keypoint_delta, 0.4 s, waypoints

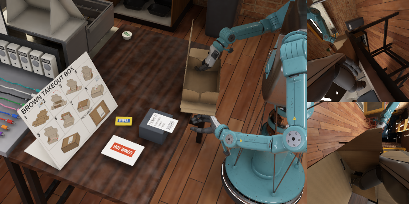R 254 1278 1534, -65 73 20, -23 6 -97, 0, tips 17 38 124, 21 50 125, 4 49 123. L 204 1274 1137, -90 36 25, -26 3 -97, 27, tips 15 -26 124, 21 -68 125, 4 -68 125. Base. Camera 2078, 1 71 71, 100 -2 0

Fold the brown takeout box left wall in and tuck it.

R500508498502502500502502500t501526488i498484492m500496498 L494410544514536501524530519t500506500i500495500m500493500 B500500500
